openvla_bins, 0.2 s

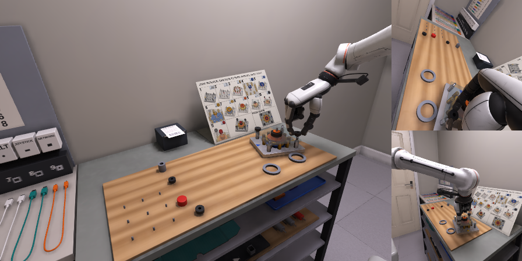R 390 1 778, 5 91 41, -100 2 9, 9, tips 22 46 177, 22 88 178, 10 64 89, -15 61 79, -31 60 72. Base. Camera 1257, -8 -91 -42

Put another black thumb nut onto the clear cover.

128 129 129 128 128 128 0 128 128 128 128 128 128 128 128 128 128 128 128 128 128 128 128 128 128
